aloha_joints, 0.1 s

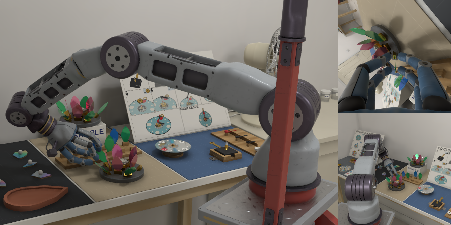R joints -15 74 53 -29 98 3, 854 34 874, -49 -63 -61, 74 7 -67, 13, tips 18 -14 147, 18 14 147, -18 14 147, -18 -14 147. Torso joints 459. Base. Camera -248 1167 1516, 56 -77 -30, -80 -60 4
[-0.261, 1.285, 0.928, -0.509, 1.716, 0.055, 0.10, 0.018, -0.014, 0.147, 0.018, 0.014, 0.147, -0.018, 0.014, 0.147, -0.018, -0.014, 0.147, 0.459, 0.000, 0.000, 0.000]

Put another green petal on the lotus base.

[-0.261, 1.279, 0.861, -0.502, 1.752, 0.069, 0.10, 0.018, -0.014, 0.147, 0.018, 0.014, 0.147, -0.018, 0.014, 0.147, -0.018, -0.015, 0.147, 0.459, 0.000, 0.000, 0.000]
